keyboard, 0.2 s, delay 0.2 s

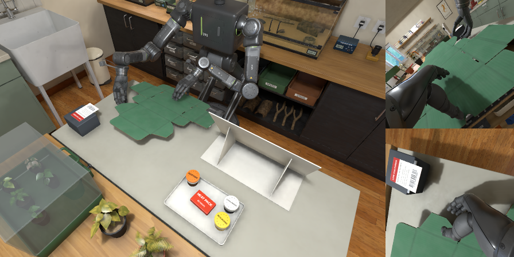R -375 798 908, 32 43 -84, -55 81 21, 44, tips 15 17 124, 21 76 125, 4 76 125, -12 77 122, -28 79 109. L -60 851 1022, -25 94 -24, 67 35 65, 96, tips 15 12 123, 21 -106 124, 4 -106 125, -13 -107 122, -28 -104 102. Base. Camera 1660, 1 75 67, 100 -1 0

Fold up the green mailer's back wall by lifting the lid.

R> d13 f2 s18 k3 q2 l7 x5 thumb 0 3 1 index 0 -1 0 middle 0 -1 0 little 0 -1 0 L> a1
